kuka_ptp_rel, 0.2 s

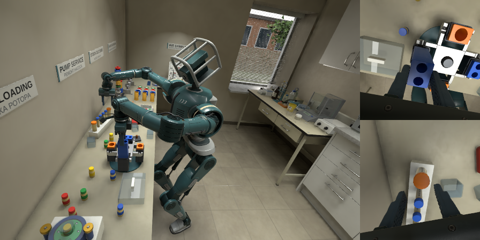R joints 111 64 -117 79 -80 83 -70, 492 -459 162, 1 0 -100, -99 14 -1, 49. L joints 108 30 -101 98 -73 87 -130, 450 103 211, -2 0 -100, -28 -96 1, 37. Torso joints 357. Base. Camera 534 849 762, -41 -78 -48, -91 39 14

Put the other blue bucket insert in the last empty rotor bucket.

R: PTP_REL {A1 0.10, A2 0.00, A3 0.03, A4 0.00, A5 0.01, A6 0.12, A7 0.00}
L: PTP_REL {A1 -1.31, A2 0.06, A3 -1.33, A4 0.76, A5 -1.45, A6 -1.99, A7 0.42}
L: GRIP(31.8)
SET_torso({t1 -0.9})
